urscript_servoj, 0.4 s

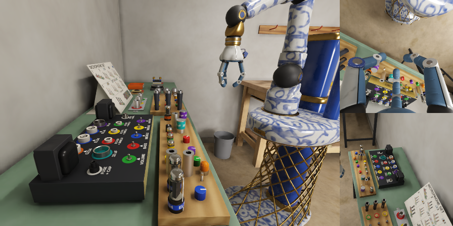R joints -14 -7 -22 123 -3 64 -77, 358 -51 207, -1 0 -100, 34 94 0, 42, tips 0 -34 146, 23 13 145, -23 13 145. Torso joints 523. Base. Camera 881 514 318, -39 -86 -32, -91 41 1
servoj([-0.2441, -0.1203, -0.3812, 2.1482, -0.0538, 1.1119, -1.3395])
rq_move(180)
set_thumb([0.000, -0.034, 0.146])
set_index([0.023, 0.013, 0.145])
set_middle([-0.023, 0.013, 0.145])
set_torso([0.523])
set_base([0.000, 0.000, 0.0000])

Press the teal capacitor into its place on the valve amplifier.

servoj([-0.2551, -0.1017, -0.3975, 2.1806, -0.0491, 1.0613, -1.3459])
rq_move(175)
set_thumb([0.000, -0.031, 0.147])
set_index([0.026, 0.016, 0.147])
set_middle([-0.026, 0.016, 0.147])
set_torso([0.536])
